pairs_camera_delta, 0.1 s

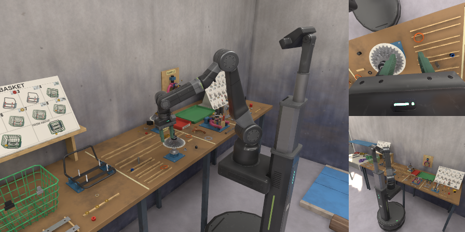R -38 120 1410, 10 93 35, -78 30 -55, 52. Base. Camera 812, -1 -93 -38

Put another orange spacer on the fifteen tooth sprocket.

position x=-17 y=+55 z=-7 rotation rx=+3.6 ry=+3.8 rz=+2.4
